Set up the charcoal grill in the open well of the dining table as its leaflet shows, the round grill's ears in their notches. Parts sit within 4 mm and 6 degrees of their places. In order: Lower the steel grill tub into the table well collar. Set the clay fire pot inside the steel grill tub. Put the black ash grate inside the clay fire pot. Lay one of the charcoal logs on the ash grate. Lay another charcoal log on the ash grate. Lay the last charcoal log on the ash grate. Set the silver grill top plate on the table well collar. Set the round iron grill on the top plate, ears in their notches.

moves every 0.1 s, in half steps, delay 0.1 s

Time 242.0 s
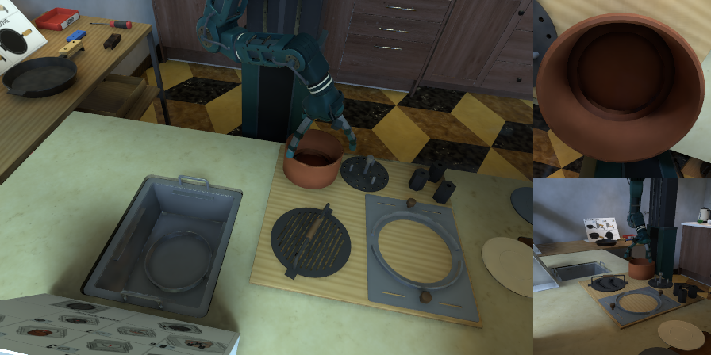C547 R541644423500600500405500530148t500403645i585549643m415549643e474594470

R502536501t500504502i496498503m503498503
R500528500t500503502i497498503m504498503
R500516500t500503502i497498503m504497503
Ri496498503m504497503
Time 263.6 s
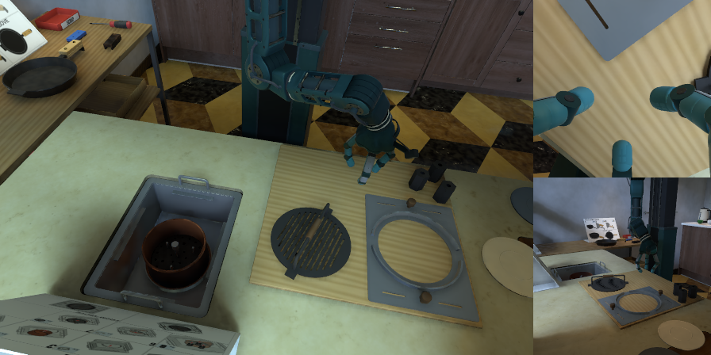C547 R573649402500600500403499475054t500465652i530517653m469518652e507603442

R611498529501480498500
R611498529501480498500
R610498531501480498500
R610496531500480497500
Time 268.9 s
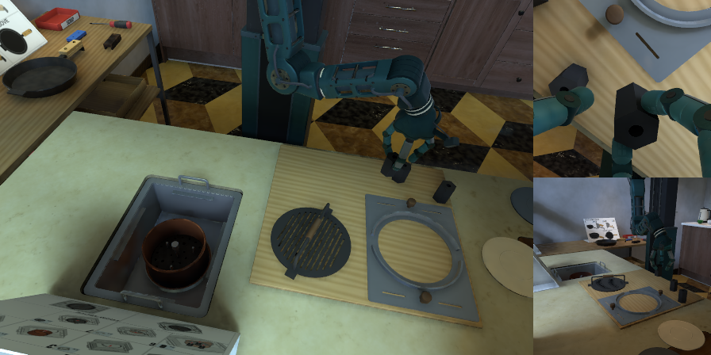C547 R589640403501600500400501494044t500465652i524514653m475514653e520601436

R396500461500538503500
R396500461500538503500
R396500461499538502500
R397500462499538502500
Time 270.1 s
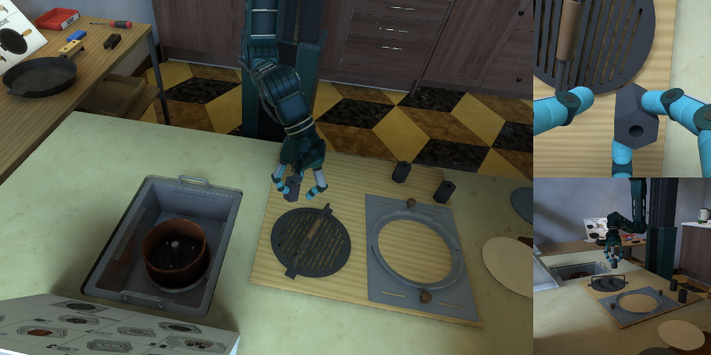C547 R523642379502600500430501571044t500465652i524514653m475514653e502602455

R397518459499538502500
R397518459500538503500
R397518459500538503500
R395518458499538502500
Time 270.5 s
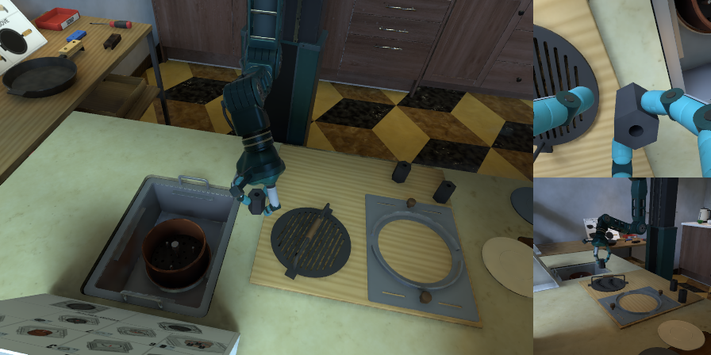C547 R501646371501600500453500588044t500465652i524514653m475514653e504603451

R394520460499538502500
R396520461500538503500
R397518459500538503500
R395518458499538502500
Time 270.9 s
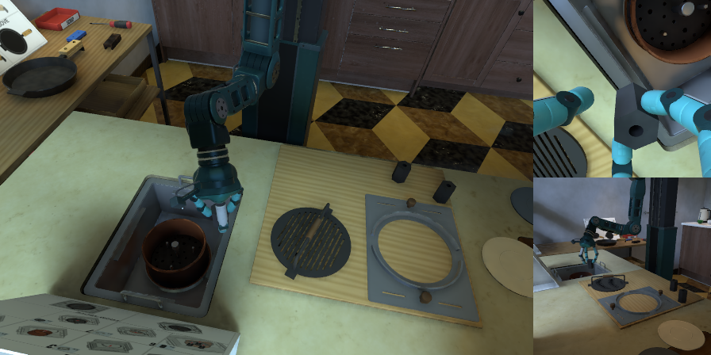C547 R479650363501600501479500598044t500465652i524514653m475514653e501603442

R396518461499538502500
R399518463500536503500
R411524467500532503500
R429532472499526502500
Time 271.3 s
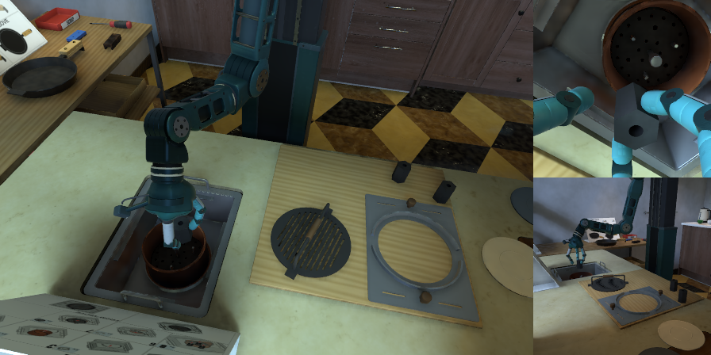C547 R457654355501600501506499600044t500465652i524514653m475514653e494601430

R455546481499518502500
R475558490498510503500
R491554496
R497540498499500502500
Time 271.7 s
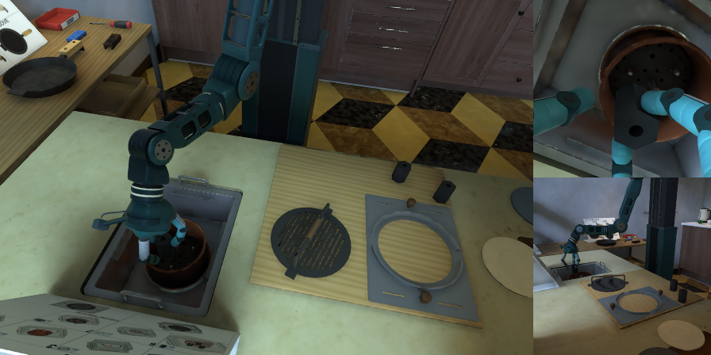C547 R449665352501600500518500598044t500465652i524514653m475514653e488599424

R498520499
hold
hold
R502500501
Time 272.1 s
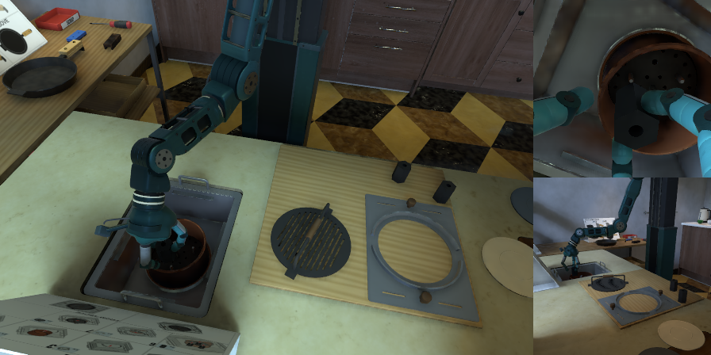C547 R448669352500600500518500598044t500465652i524514653m475514653e488598423

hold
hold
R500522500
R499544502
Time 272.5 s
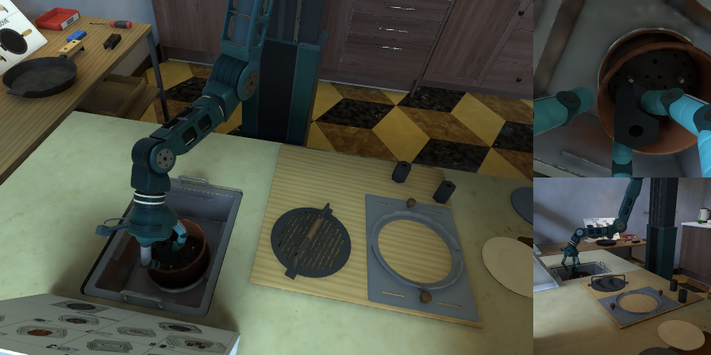C547 R448669352500600500518500598044t500465652i524514653m475514653e488598423

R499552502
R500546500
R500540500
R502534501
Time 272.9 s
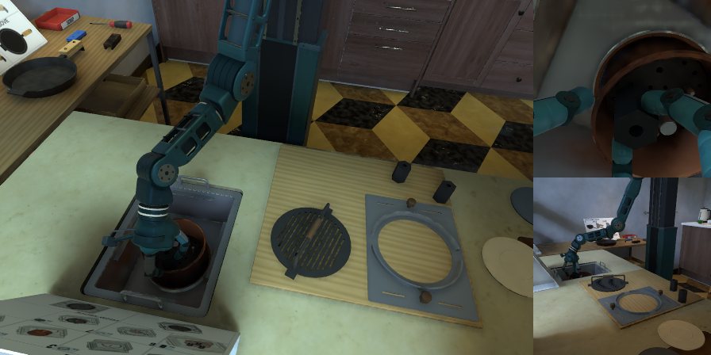C547 R448680352500600500518500598044t500465652i524514653m475514653e486597421

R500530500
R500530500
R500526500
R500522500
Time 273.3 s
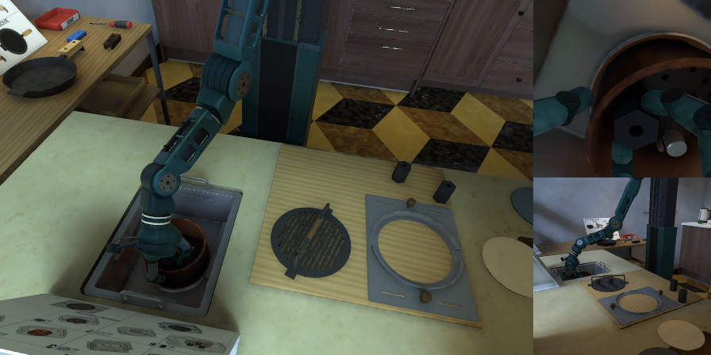C547 R448687352500600500518500598044t500465652i524514653m475514653e484596417

R500512500
hold
R502502501
hold
Ri497499499m504498499
Ri499499500m501499500
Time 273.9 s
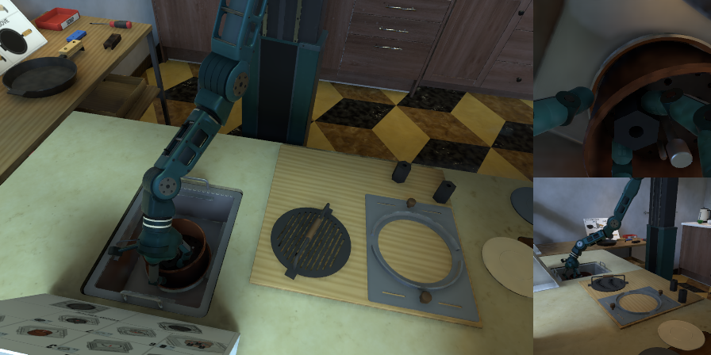C547 R448689352500600500518500598044t500465652i524514653m476514653e482594415

R500500500i501500500m499500500
R500498500t500498500m499501500
R500494500t500497500i501501500m498501500
R500478500t500497500i502501500m498501500
R500456500t500498500i503501500m498501500
R500430500t500500501i504502499m496502499
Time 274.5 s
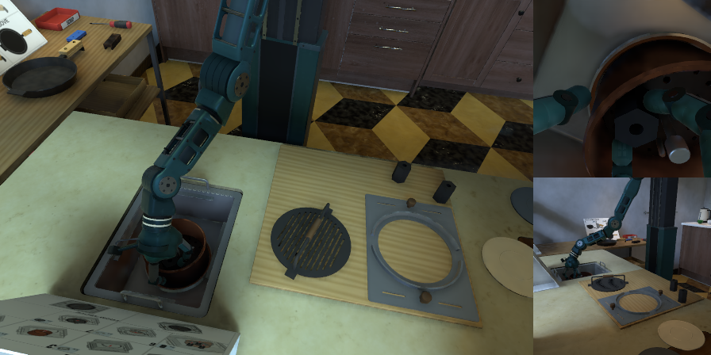C547 R448687352500600500518500598049t500462652i526515654m473515654e484595417

R503414502500498500500t500502500i505503499m496502499
R517418507500494500500t500503500
R532430513503488500500i502501500
R559450524503480500500
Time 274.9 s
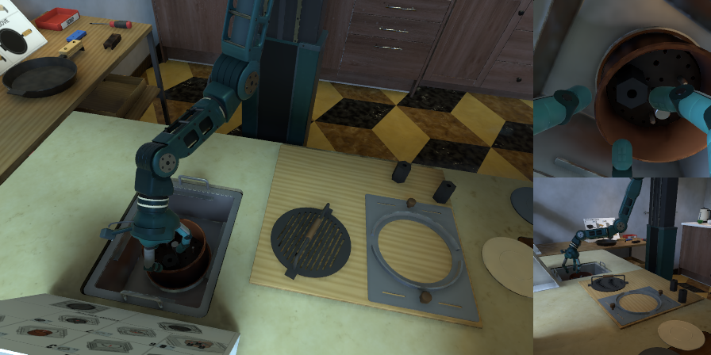C547 R450670353500600499516501599055t500463652i530518653m470518653e489599424

R581468535501472498500
R593478541501466498500
R598480542500464500500
R601482541500464500500
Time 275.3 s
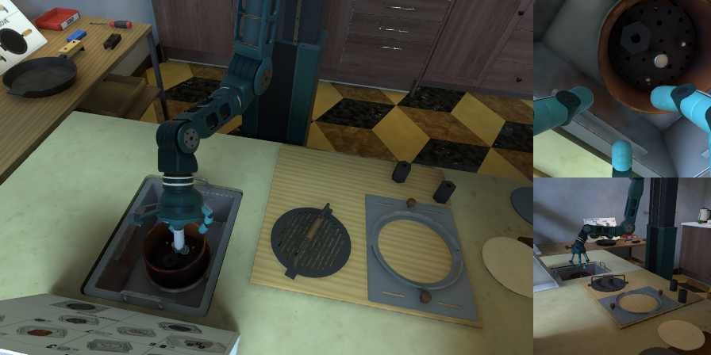C547 R465662360500600500497500600055t500464652i531518653m469518653e497602435

R599484540501464498500
R598484542501464498500
R599482543501464498500
R599482543501464498500
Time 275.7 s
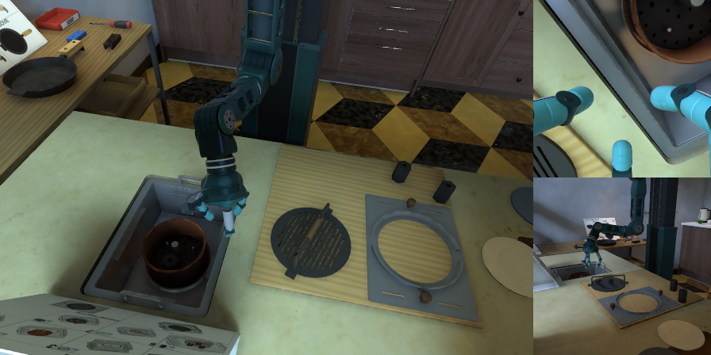C547 R486658368499600500471500596055t500464652i531518653m469518653e504603448

R598482542501464498500
R598482542500464497500
R599482540501464496500
R599484540502464497500
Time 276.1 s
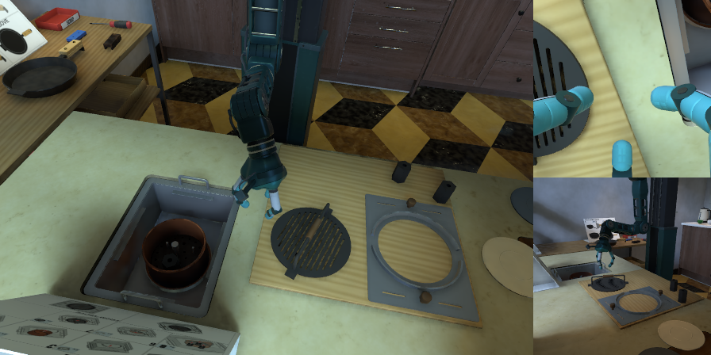C547 R507654378499600499446500584055t500464652i531518653m469518653e504602458

R601484541501466498500
R602486543501466498500
R601490541501464498500
R601494541501464498500
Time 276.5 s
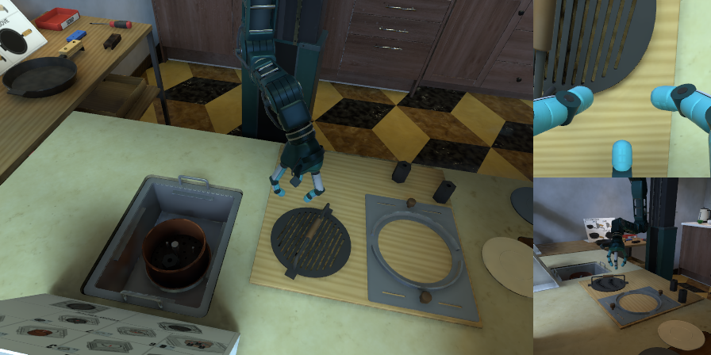C547 R529650387499600500427499568055t500464652i531518653m469518653e499601462

R602496543500464497500
R602498543501464496500
R603498541502464497500
R603498541501464498500
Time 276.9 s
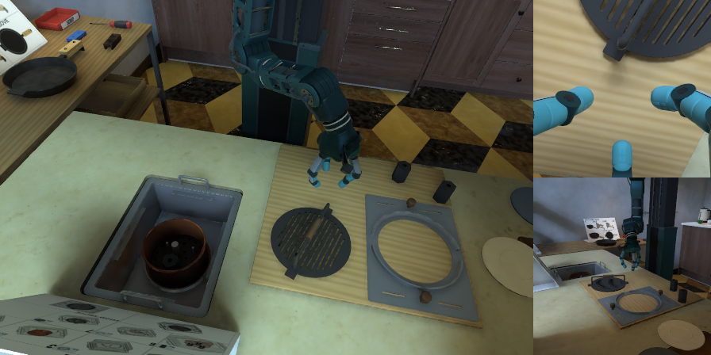C547 R550649396499600499411499546055t500464652i531518653m469518653e495602456

R603498541501464498500
R603498541501464498500
R602498543502464497500
R602498543502464497500
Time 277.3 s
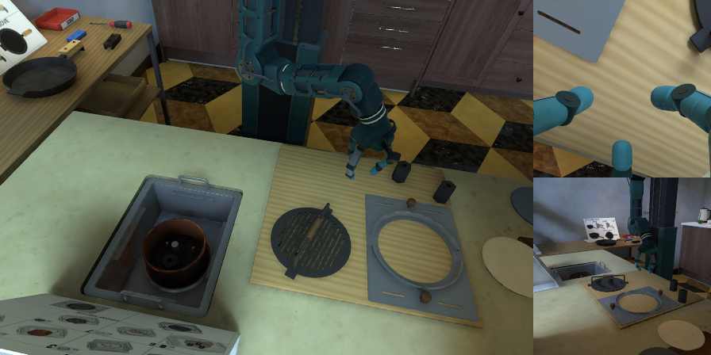C547 R571649405499600499402499521055t500464652i531518653m469518653e502603447

R602498543501464498500
R599498540501466498500
R590498536501470498500
R568498528501476498500
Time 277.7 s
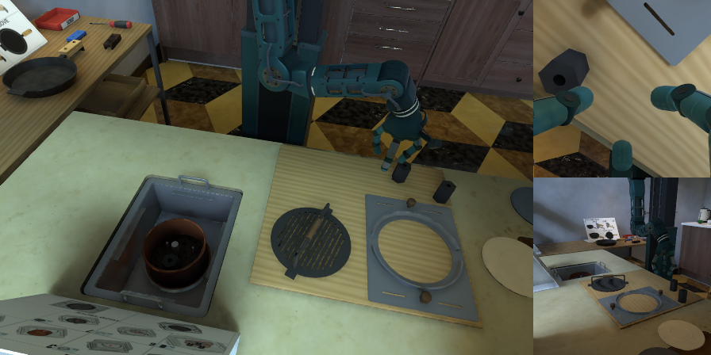C547 R592648414499600499400499494055t500464652i531518653m469518653e516602440

R547498521501482498500
R525498510
hold
hold
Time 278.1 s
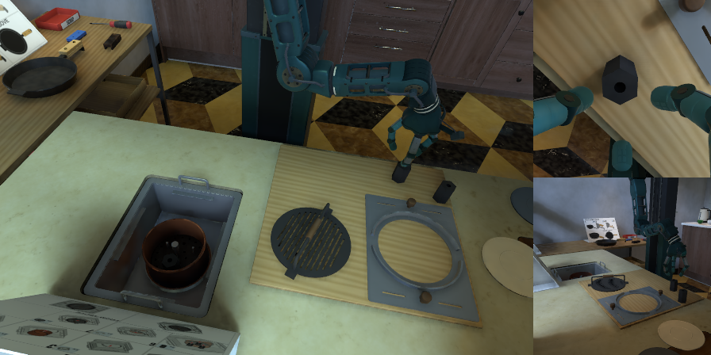C547 R603648418500600500402500481055t500464652i531518653m469518653e525600438

hold
hold
R499516502
R498530503500498500500
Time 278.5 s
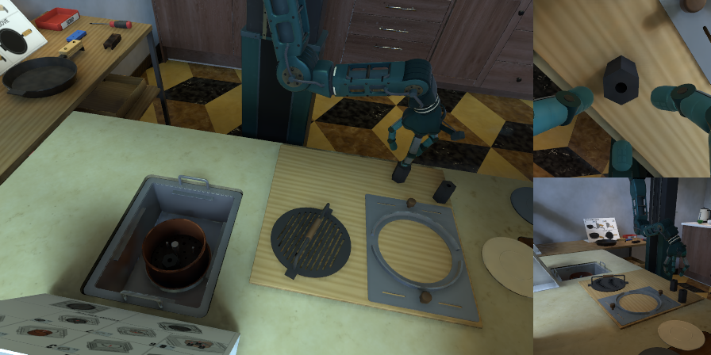C547 R603648418500600500402500481055t500464652i531518653m469518653e525600438

R498538503
R499538502500498500500
R499534502
R500526500
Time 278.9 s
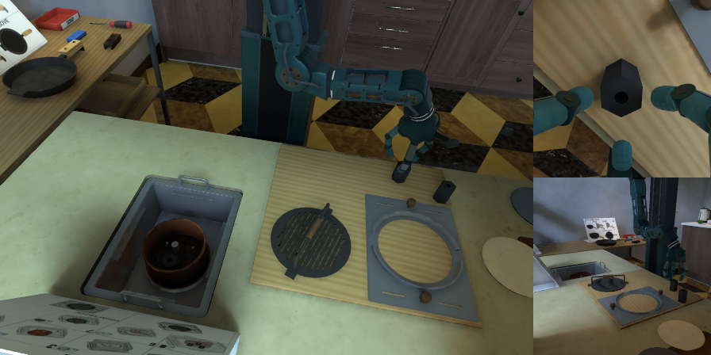C547 R603655419500600500402500480055t500464652i531518653m469518653e524600438

R500516500
hold
hold
hold
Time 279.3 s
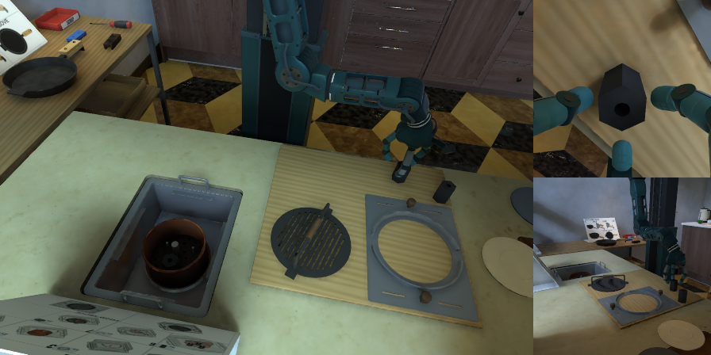C547 R603659419500600500402500480055t500464652i531518653m469518653e524600438

Rt500505501i497498501
hold
Rt500506500
Rt500505499i496498500
Ri495497499
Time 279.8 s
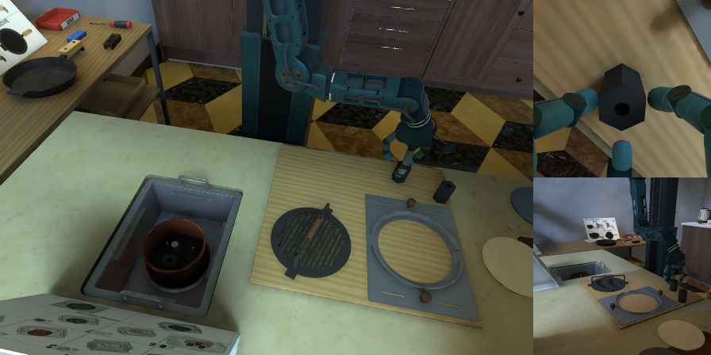C547 R603659419500600500402500480050t500469653i528516654m469518653e524600438

hold
Ri495497499
Rt500502500
Ri495497499
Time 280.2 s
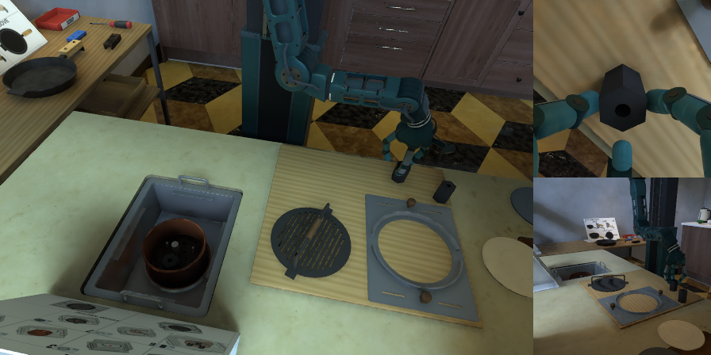C547 R603659419500600500402500480045t500472653i525514653m469518653e524600438

Rt500504499i495497498
Rt500505498i494497498
Rt500506498
R498498499
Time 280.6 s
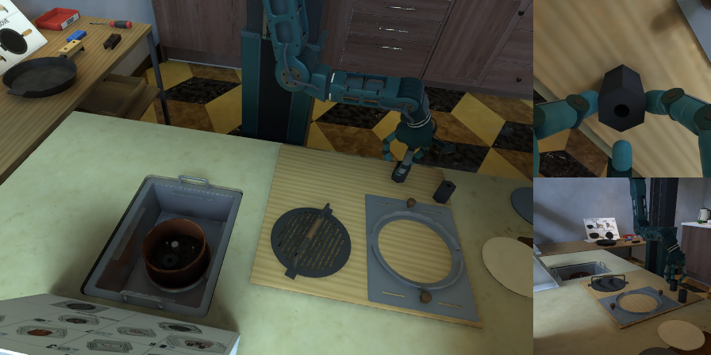C547 R603659419500600500402500480044t500472653i524514653m469518653e524600438

R489488495500504500500
R476478488500510500500
R458472480500518500500
R440468470500526500500
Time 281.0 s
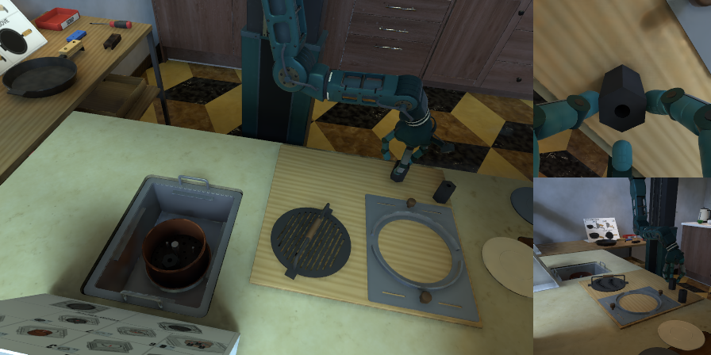C547 R601657417500600500401500483044t500473653i524514653m469518653e522600438

R424470461500532500500
R417472459500536500500
R412474458499538502500
R409472458499538502500
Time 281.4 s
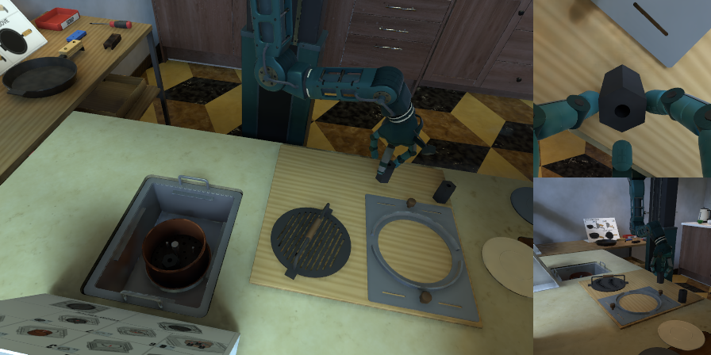C547 R586650410501600500400501506044t500473653i524514653m469518653e510602442

R408472460499538502500
R407474459500538503500
R407474459500538503500
R407476462499538502500
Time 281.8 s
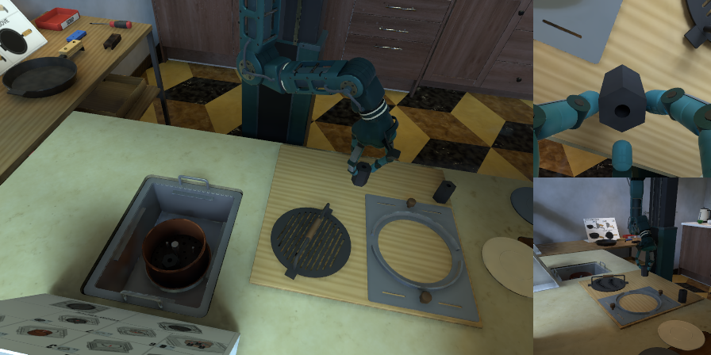C547 R566644401501600500406500533044t500473653i524514653m469518653e500603448

R406482463499538502500
R406488463499538502500
R404496462499538502500
R403504464499538502500
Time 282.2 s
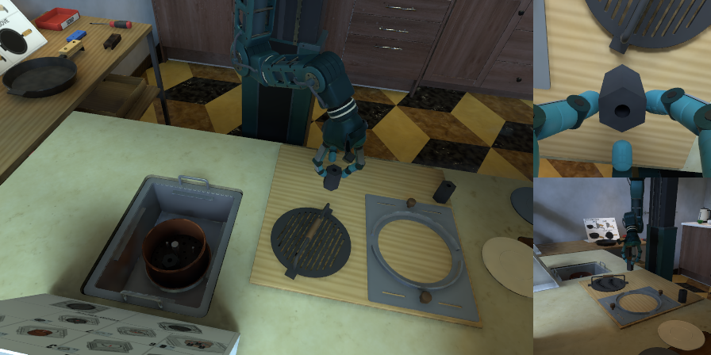C547 R546640394501600500419501558044t500473653i524514653m469518653e496602456

R405512465500536503500
R405518468500536503500
R403522468499538502500
R403522468499538502500
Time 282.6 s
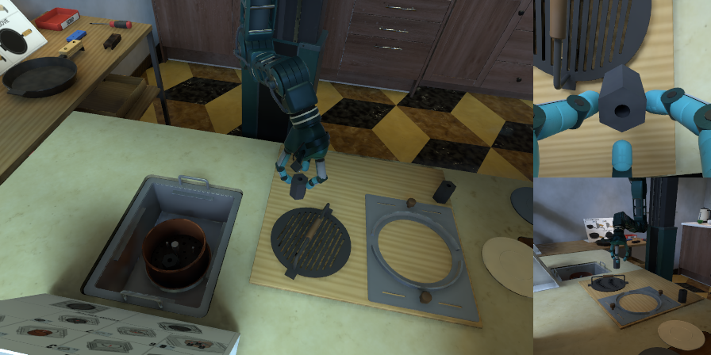C547 R526642386501600501438500578044t500473653i524514653m469518653e499601462

R404522469499538502500
R404522469498538503500
R403522471499538504500
R402522473500538503500
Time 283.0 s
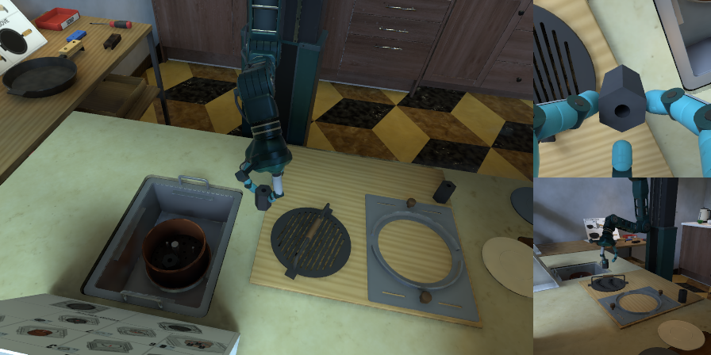C547 R505647380501600500463501593044t500473653i524514653m469518653e505601461

R402520473499538502500
R404520474499538502500
R405522475500536503500
R407524476500536503500
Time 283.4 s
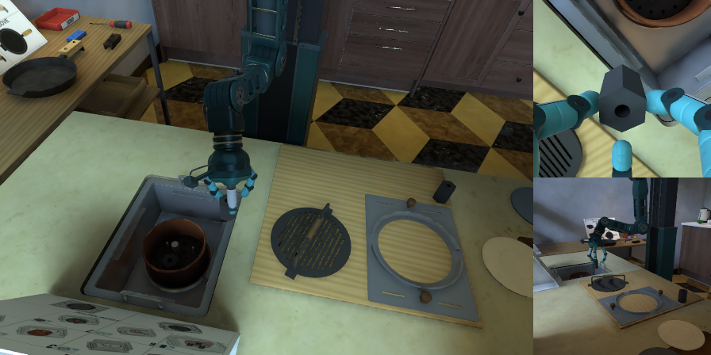C547 R485651375501600500490500599044t500473653i524514653m469518653e506602454

R419528480500532503500
R433534484500526503500
R455548491499518502500
R475558494499510502500
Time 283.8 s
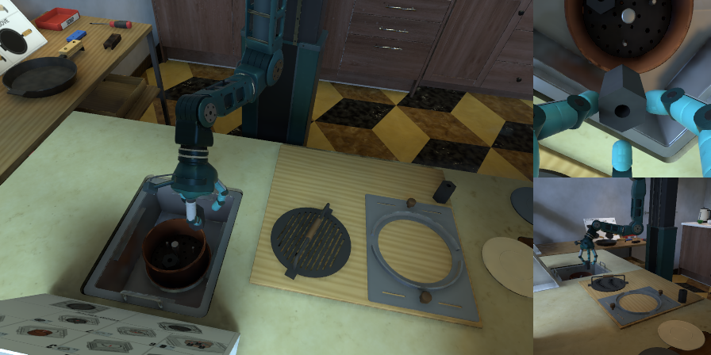C547 R467657371501600501513499599044t500473653i524514653m469518653e503603445

R490554498
R498538499499502502500
R500520500
hold
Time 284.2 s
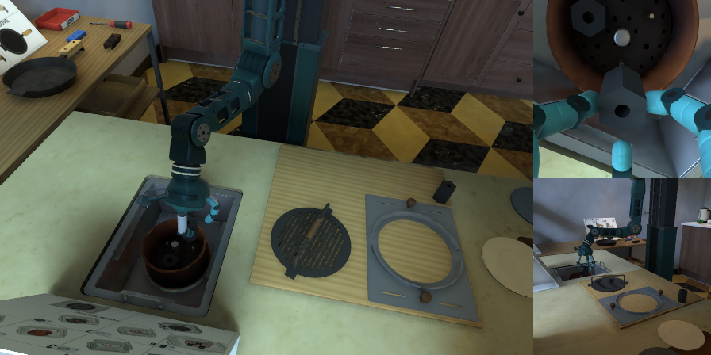C547 R464668370500600500518500598044t500473653i524514653m469518653e502603443

R500500500
hold
R502504501
R500522500500498500500
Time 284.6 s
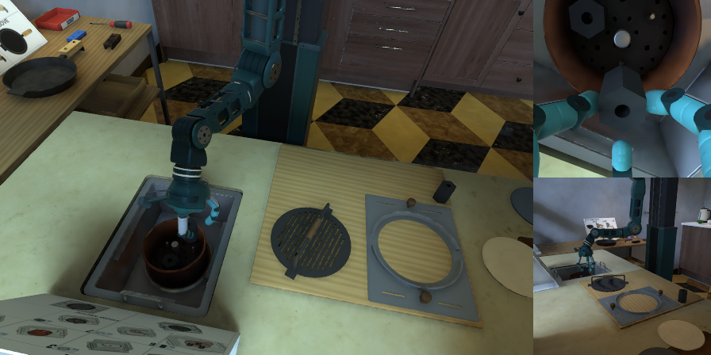C547 R464669370500600500519500598044t500473653i524514653m469518653e502603443

R500542500
R500550500500498500500
R500548500
R500540500499498502500
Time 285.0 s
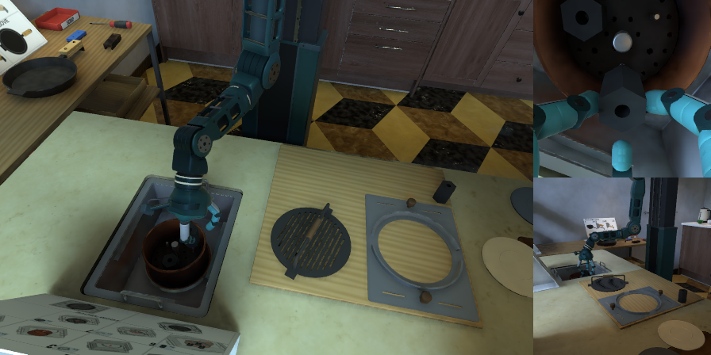C547 R464676370500600500517500598044t500473653i524514653m469518653e501603442

R500534500
R500530500
R500528500
R500526500
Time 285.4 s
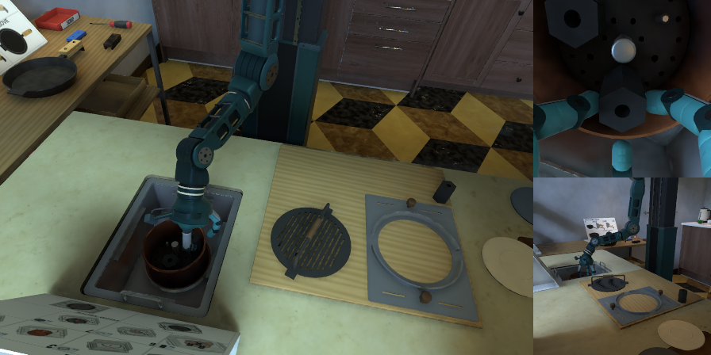C547 R464684370500600500516500599044t500473653i524514653m469518653e500603440

R500522500500500500500
R500512500
hold
hold
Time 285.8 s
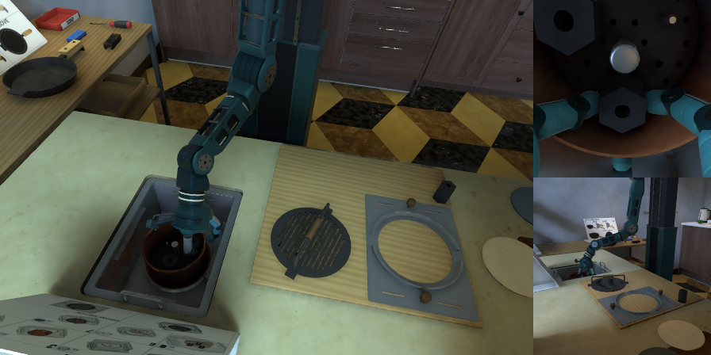C547 R464689370500600500517500599044t500473653i524514653m469518653e498602438

Rt500500499i498499500
Rt500501500i499500500
R500498500t500499500i501500500m499501500
R500494500t500499500i502501500m498501500
R500478500t500498500m497502500
R500458500t500497500i502501500m497502500
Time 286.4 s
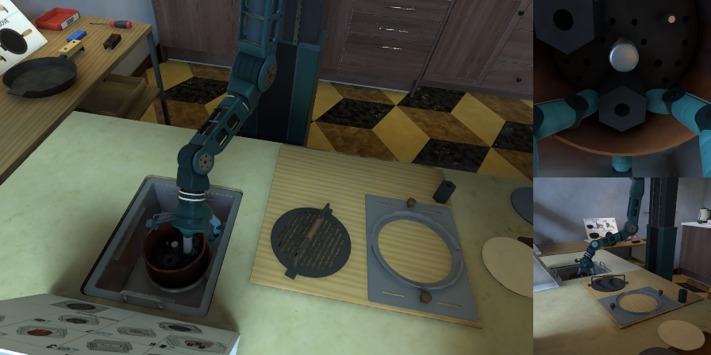C547 R464688370500600500517500599047t500471653i526515654m468518653e499602438

R501432498t500494500i506503499m497502500
R504416501i505503499m499500500
R517416504501496498500i503502499m502499500
R533426506501490498500m503498500
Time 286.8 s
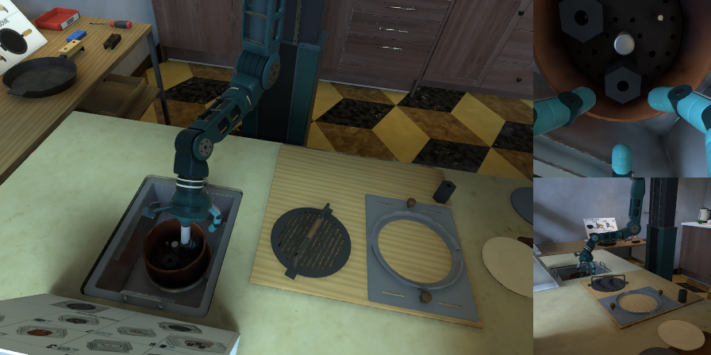C547 R464675370500600500516501599057t500465653i530517653m465520653e501603443

R560444508500482500500m504498500
R584462513500476500500
R599472516501470498500
R603474516501468498500
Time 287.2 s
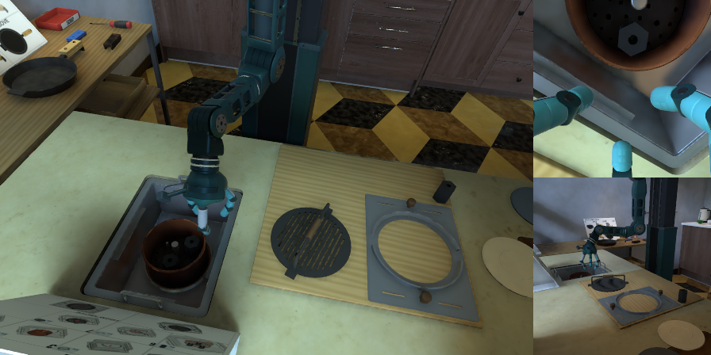C547 R476662372499600499505501600055t500464653i531518653m469518653e505603450

R604474515501466498500
R604476515501466498500
R604476515500464497500
R603476516500462497500
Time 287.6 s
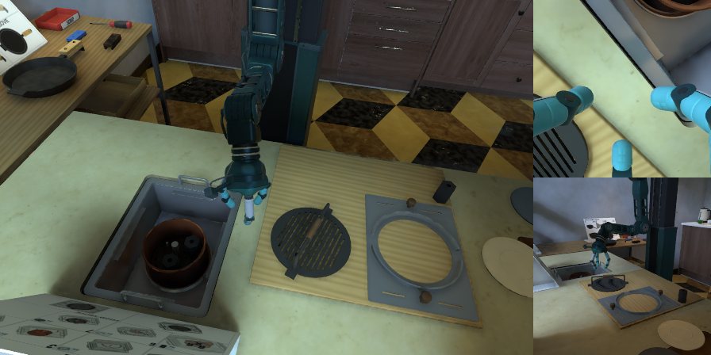C547 R498657376499600500480500598055t500464653i531518653m469518653e505602458

R602476515501462498500
R602478515501462498500
R604480515500462497500
R607486514500464497500
